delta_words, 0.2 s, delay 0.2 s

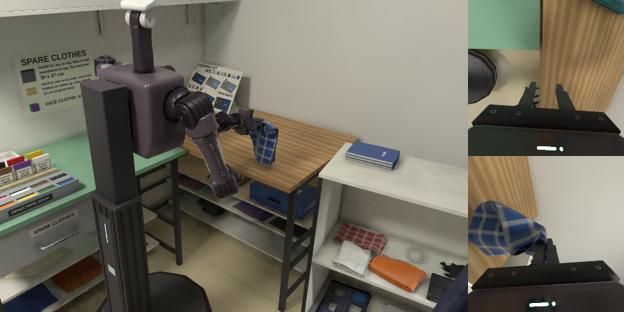R 128 608 1626, 77 21 61, 16 -98 13, 5. L -220 690 1779, 28 91 32, 60 -42 68, 41. Base. Camera 1661, 1 43 90, 100 -2 0

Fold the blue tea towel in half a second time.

R away 1 close 1 L away 1 B500500500
